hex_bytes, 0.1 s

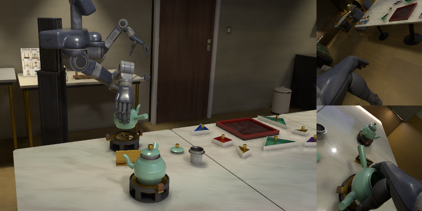R -124 456 1396, 2 100 1, 0 1 -100, 96, tips 15 -13 122, 21 108 123, 4 107 126, -13 106 122, -28 101 104. L -129 272 2271, 0 100 0, -100 0 3, 96, tips 15 12 123, 21 -106 124, 4 -106 125, -13 -107 122, -28 -104 102. Base. Camera 606, 1 27 96, 100 -3 0

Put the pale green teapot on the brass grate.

7EC7FD84080D8086F60F3800800800800800800800800800800800800800800800800800800800800800000800800800800800800800800800800800800800800800800800800
